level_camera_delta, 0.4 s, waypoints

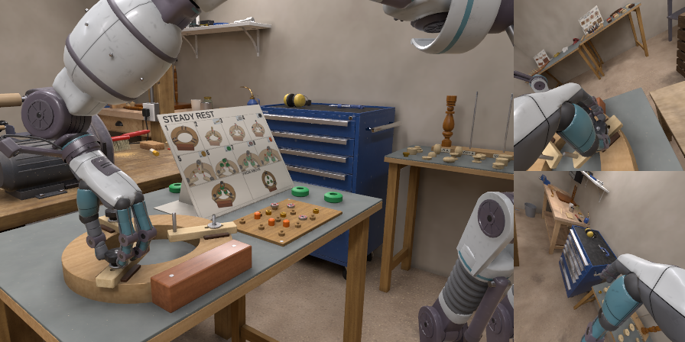R 532 -200 1515, 0 100 0, -5 0 100, 119, tips 21 -14 152, 30 130 154, 6 130 155. L -238 294 624, 0 100 1, -93 0 37, 29, tips 25 -32 153, 34 -81 155, 8 -82 154. Base. Camera 373, 0 24 97, 100 0 0

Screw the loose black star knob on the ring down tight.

R501500500 L501499500499541500485t495474492i498514496m501510496
